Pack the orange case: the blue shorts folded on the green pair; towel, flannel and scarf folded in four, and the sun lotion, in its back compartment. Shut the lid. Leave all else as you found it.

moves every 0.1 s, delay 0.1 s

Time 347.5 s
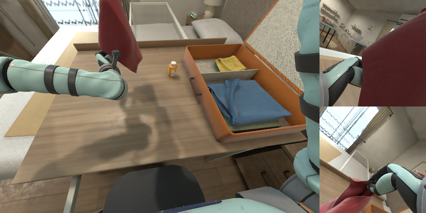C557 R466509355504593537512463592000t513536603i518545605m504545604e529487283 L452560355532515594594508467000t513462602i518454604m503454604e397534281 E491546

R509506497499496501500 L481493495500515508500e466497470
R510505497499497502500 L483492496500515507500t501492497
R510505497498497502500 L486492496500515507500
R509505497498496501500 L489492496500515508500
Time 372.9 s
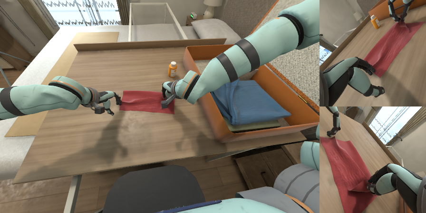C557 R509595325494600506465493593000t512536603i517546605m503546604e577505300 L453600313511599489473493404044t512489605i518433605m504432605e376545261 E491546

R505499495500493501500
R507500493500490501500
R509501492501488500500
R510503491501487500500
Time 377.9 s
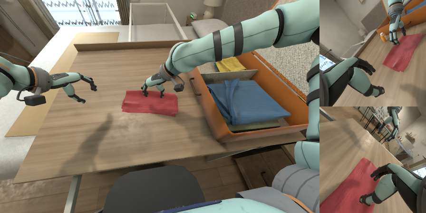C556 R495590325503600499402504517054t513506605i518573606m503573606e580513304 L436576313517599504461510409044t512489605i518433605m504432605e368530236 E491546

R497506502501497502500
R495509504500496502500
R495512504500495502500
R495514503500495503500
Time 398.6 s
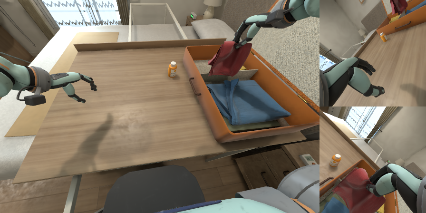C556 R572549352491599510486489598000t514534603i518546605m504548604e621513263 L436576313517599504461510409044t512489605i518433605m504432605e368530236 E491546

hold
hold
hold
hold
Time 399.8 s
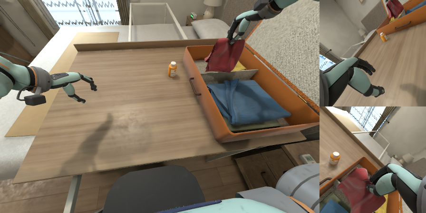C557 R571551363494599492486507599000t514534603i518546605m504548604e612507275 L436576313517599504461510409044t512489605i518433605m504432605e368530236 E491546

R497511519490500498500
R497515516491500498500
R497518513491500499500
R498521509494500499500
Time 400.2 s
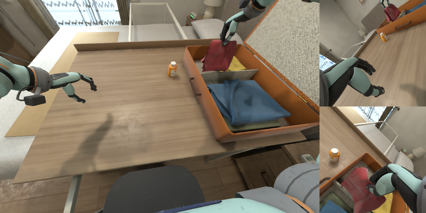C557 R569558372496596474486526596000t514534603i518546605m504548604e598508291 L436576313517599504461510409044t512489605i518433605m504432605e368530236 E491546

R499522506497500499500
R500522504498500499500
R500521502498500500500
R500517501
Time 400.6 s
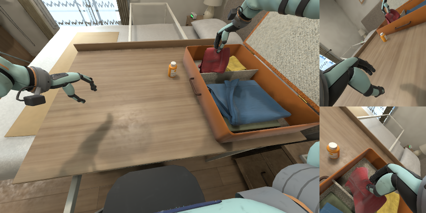C557 R569569374497595469486530594000t514534603i518546605m504548604e596513295 L436576313517599504461510409044t512489605i518433605m504432605e368530236 E491546

R500511500
R500505499
hold
hold
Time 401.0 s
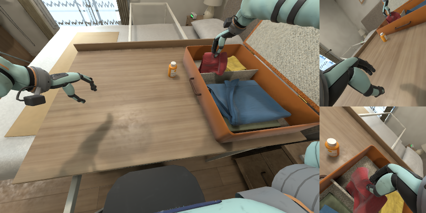C557 R569572374497595469486530594000t514534603i518546605m504548604e596514296 L436576313517599504461510409044t512489605i518433605m504432605e368530236 E491546

hold
hold
hold
hold
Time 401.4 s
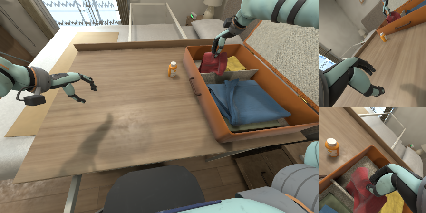C557 R569572374497595469486530594000t514534603i518546605m504548604e596514296 L436576313517599504461510409044t512489605i518433605m504432605e368530236 E491546

hold
hold
hold
hold
R500500502
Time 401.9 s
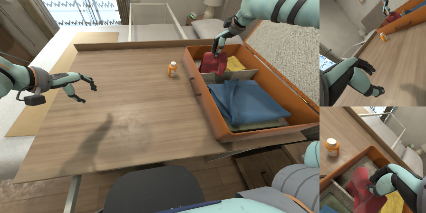C557 R569572374497595469486530594000t514534603i518546605m504548604e596514296 L436576313517599504461510409044t512489605i518433605m504432605e368530236 E491546

R499503507
R497507511502500500500
R497509514503500500500
R497509515503500500500
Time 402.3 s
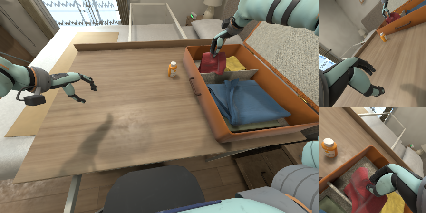C557 R568574378497595470486529595000t514534603i518546605m504548604e594516298 L436576313517599504461510409044t512489605i518433605m504432605e368530236 E491546

R497509514503500500500
R497510513504500501500
R497512513505500501500
R498512512506501501500
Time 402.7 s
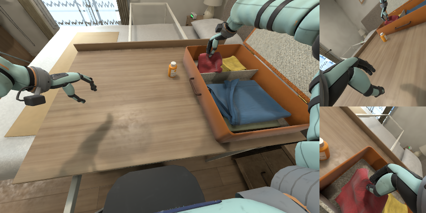C557 R567580386496597475485524596000t514534603i518546605m504548604e589523303 L436576313517599504461510409044t512489605i518433605m504432605e368530236 E491546

R498512512507501502500
R498512511507500502500
R498512510507500501500
R498510508505500501500
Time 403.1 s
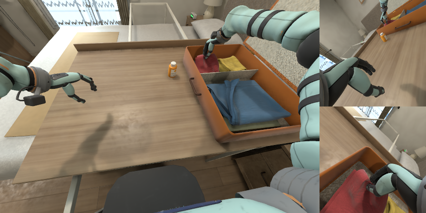C557 R566585391494598483485516598000t514534603i518546605m504548604e588526304 L436576313517599504461510409044t512489605i518433605m504432605e368530236 E491546

R499506505503500501500
R499503501502500501500
hold
hold
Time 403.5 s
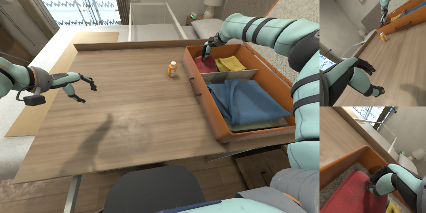C557 R565589394493599488485511598000t514534603i518546605m504548604e588529305 L436576312517599504461510409044t512489605i518433605m504432605e368530236 E491546

hold
hold
hold
R500501501502500500500
R500503503503500501500
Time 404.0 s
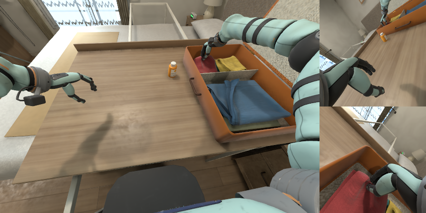C557 R565589394493599489485510598000t514534603i518546605m504548604e588529305 L436576313517599504461510409044t512489605i518433605m504432605e368530236 E491546

R500506504504500502500
R499509505506500502500
R499511504507500502500
R500512503506500501500
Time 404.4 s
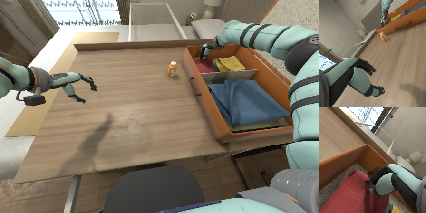C557 R565594397490599497485501599000t514534603i518546605m504548604e589532306 L436576313517599504461510409044t512489605i518433605m504432605e368530236 E491546

R500512502506500501500
R499512500505500501500
R500509499504500501500
R500506499
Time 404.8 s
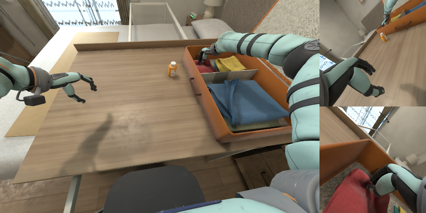C557 R564600399489599504485494599000t514534603i518546605m504548604e590535305 L436576313517599504461510409044t512489605i518433605m504432605e368530236 E491546

R500502498501500500500
hold
hold
hold
R500493497
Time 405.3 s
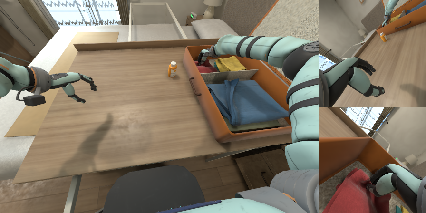C557 R564601399489599505485493599000t514534603i518546605m504548604e590535305 L436576313517599504461510409044t512489605i518433605m504432605e368530236 E491546

R500486495499501500500
R501479493498500499500
R501473491497500499500e499482497
R501472490497500499500e500482496
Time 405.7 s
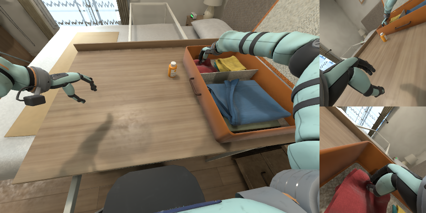C557 R565594397490599503485495599000t514534603i518546605m504548604e592529304 L436576312517599504461510409044t512489605i518433605m504432605e368530236 E491546

R501472490497500498500
R502473489497500498500
R502473489497500499500
R502473488
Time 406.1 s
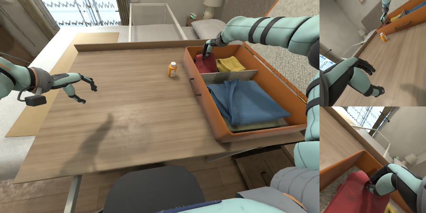C556 R565585393492600499485499599000t514534603i518546605m504548604e593524302 L436576313517599504461510409044t512489605i518433605m504432605e368530236 E491546

R502474487498500499500
R502474487
R502474487498500499500
R503475486
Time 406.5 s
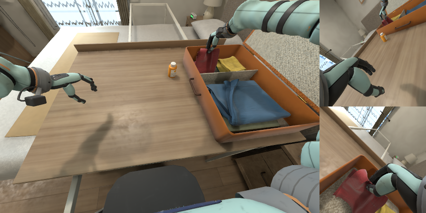C556 R566572388493600497486502599000t514534603i518546605m504548604e597516296 L436576313517599504461510409044t512489605i518433605m504432605e368530236 E491546

R503476485498500500500
R502476483e504487490
R502476483
R502476482500500500500
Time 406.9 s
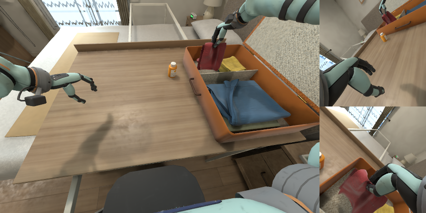C556 R567563382493600494485505599000t514534603i518546605m504548604e599512292 L436576313517599504461510409044t512489605i518433605m504432605e368530236 E491546

R503477482
R504479480501500500500
R504482478
R503488476
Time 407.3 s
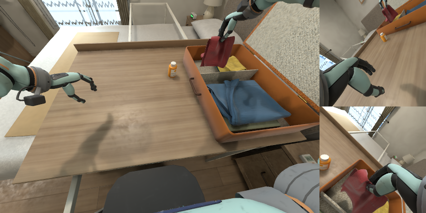C557 R568554374493600496485503599000t514534603i518546605m504548604e604508285 L436576313517599504461510409044t512489605i518433605m504432605e368530236 E491546

R503494474501500500500
R504497472
R504499472501500500500
R504500472
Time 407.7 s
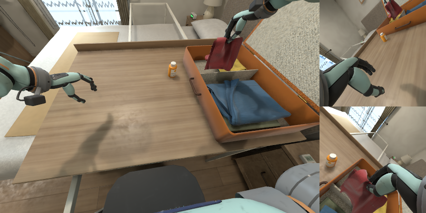C557 R570551364493600497486502599000t514534603i518546605m504548604e612508276 L436576313517599504461510409044t512489605i518433605m504432605e368530236 E491546

R504501472501500501500
R504503473500500501500
R504507474
R503512478498500500500
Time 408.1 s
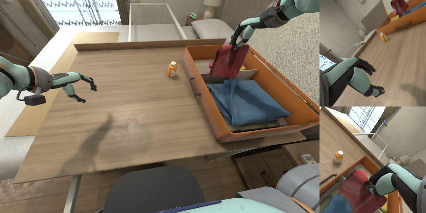C556 R572553351493600499486500599000t514534603i518546605m504548604e620513265 L436576313517599504461510409044t512489605i518433605m504432605e368530236 E491546

R502518483497499499500
R501523491496499499500
R501524497496500500500
R500519499497500500500
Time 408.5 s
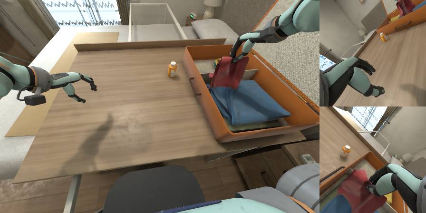C556 R573560345494600495485504599000t514534603i518546605m504548604e622516263 L436576313517599504461510409044t512489605i518433605m504432605e368530237 E491546

R500512499
R500506499
hold
hold
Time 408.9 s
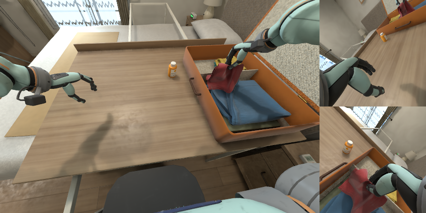C556 R573567345494600493485506599000t514534603i518546605m504548604e622516264 L436576313517599504461510409044t512489605i518433605m504432605e368530236 E491546

hold
hold
hold
hold
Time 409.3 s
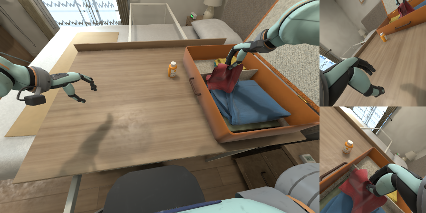C556 R573567345494600493485506599000t514534603i518546605m504548604e622516264 L436576313517599504461510409044t512489605i518433605m504432605e368530236 E491546

R500498498
hold
hold
hold
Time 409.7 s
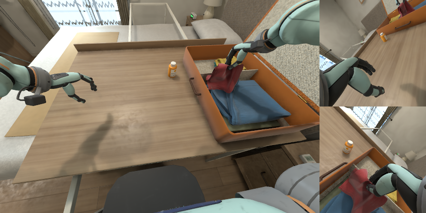C556 R573567345494600493485506599000t514534603i518546605m504548604e622516264 L436576313517599504461510409044t512489605i518433605m504432605e368530236 E491546

hold
R499502503498500500500
R499507507497500499500
R498511511497501499500
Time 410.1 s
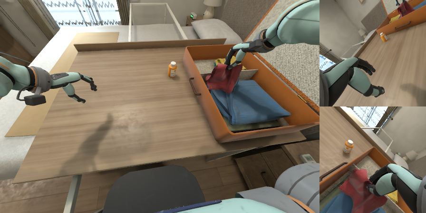C556 R573569347494599490485509598000t514534603i518546605m504548604e621515267 L436576313517599504461510409044t512489605i518433605m504432605e368530237 E491546

R497513514496500499500e486491520
R497512516495500500500
R497510517495500500500
R497509518495500499500
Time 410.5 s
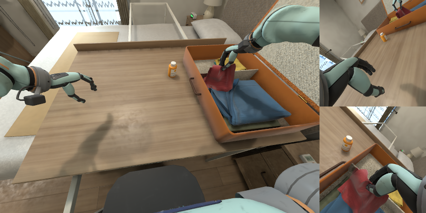C557 R572574352495599484485515598000t514534603i518546605m504548604e616513273 L436576313517599504461510409044t512489605i518433605m504432605e368530236 E491546

R497508519495500499500
R497507519496500499500
R498508519496500499500
R497509518496500499500
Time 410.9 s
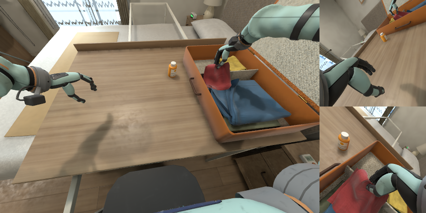C557 R570578361496597476486523596000t514534603i518546605m504548604e609512283 L436576313517599504461510409044t512489605i518433605m504432605e368530236 E491546

R497509518497500499500
R498509518497500499500
R498510518497500499500
R497512516498500500500
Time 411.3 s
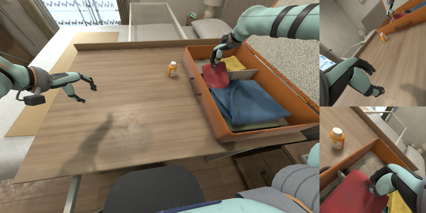C557 R569584371498595469486530594000t514534603i518546605m504548604e599517295 L436576313517599504461510409044t512489605i518433605m504432605e368530236 E491546

R497514515
R498514514
R498514512
R498512508
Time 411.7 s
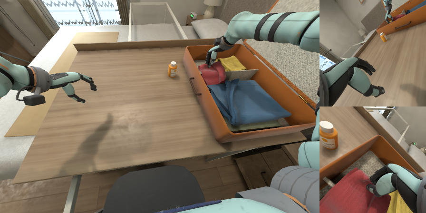C557 R568590377497595468486531594000t514534603i518546605m504548604e594523301 L436576312517599504461510409044t512489605i518433605m504432605e368530236 E491546

R500508505e491506507
R500503502
hold
hold
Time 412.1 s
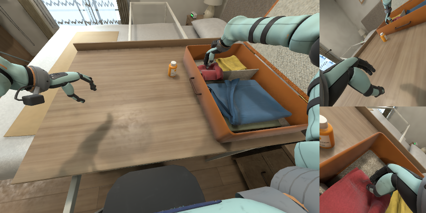C557 R568593379497595468486531594000t514534603i518546605m504548604e592524302 L436576312517599504461510409044t512489605i518433605m504432605e368530236 E491546

hold
hold
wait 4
R500502500501500500500
R499505503502501500500
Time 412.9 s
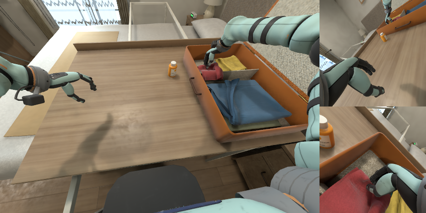C557 R568593379497595469486531594000t514534603i518546605m504548604e592524302 L436576312517599504461510409044t512489605i518433605m504432605e368530236 E491546

R498507505503501501500
R498509507503500501500
R498508509504500502500
R498506510505500502500
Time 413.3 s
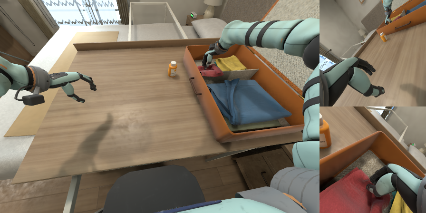C557 R567596381496596472486527595000t514534603i518546605m504548604e591526303 L436576312517599504461510409044t512489605i518433605m504432605e368530236 E491546

R498504511506500502500
R498503512508500502500
R498501512509500502500
R498501512508500502500
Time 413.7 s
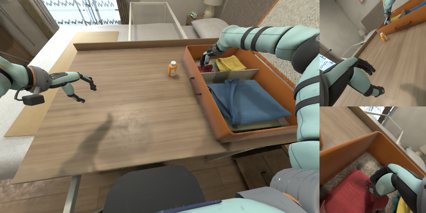C557 R566599388493598482485517597000t514534603i518546605m504548604e590531305 L436576312517599504461510409044t512489605i518433605m504432605e368530236 E491546

R498500512507501501500
R498500512507501501500
R498499509506500501500
R499499506504500501500
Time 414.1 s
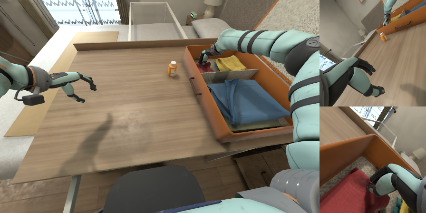C557 R565600394491599491486507599000t514534603i518546605m504548604e589533306 L436576312517599504461510409044t512489605i518433605m504432605e368530236 E491546

hold
hold
hold
R500498498i499491497m500497499
R500498497t501509497i499492497m500498499
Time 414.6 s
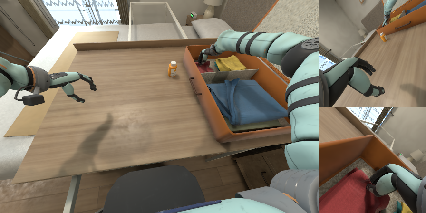C557 R565600396490599495486504599000t514534603i518546605m504548604e589534306 L436576312517599504461510409044t512489605i518433605m504432605e368530236 E491546

R500498496t500505498i500495498m500499500
R501498496t500498501i500501500m500502501
R501498496t499491501i501507500m500506501
R500499496t499492502i500506501m499504501
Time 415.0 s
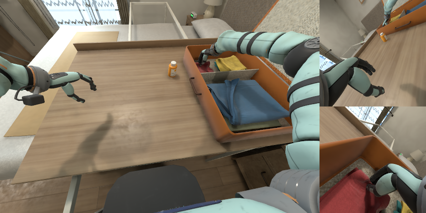C557 R565600395490599495486504599002t513533603i517547605m504549605e590533305 L436576312517599504461510409044t512489605i518433605m504432605e368530236 E491546

R500498496t500489501i500510500m499507500
R500498496t500496500i500503500m500502500
R500498496t500493500i500507500m500507500
R501497496t500498500i500502500m500502500
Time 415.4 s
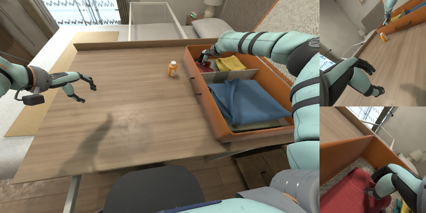C557 R565600394490599495486504599019t513523604i518556605m503555605e590532305 L436576312517599504461510409044t512489605i518433605m504432605e368530236 E491546

R501497496t500493500i500506500m500507500
R500497496t500494500i500505500
hold
hold
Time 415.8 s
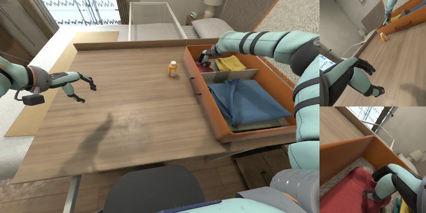C557 R565600393490599495486504599031t513518604i518561605m503561605e591531304 L436576312517599504461510409044t512489605i518433605m504432605e368530236 E491546

hold
hold
R500497502502500500500t500499500i500501500m500501500
R499496505504500501500t500498500i500502500m500502500
R499492507505500501500m500502500
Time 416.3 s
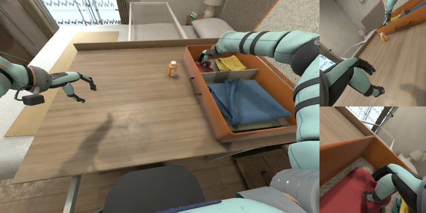C557 R565599393490599496486503599035t512515604i518563605m503563605e591531304 L436576312517599504461510409044t512489605i518433605m504432605e368530236 E491546

R499487507506500500500
R499483504505500500500e496492500
R499482500504500500500t500499500m500501500
R499481499502500499500
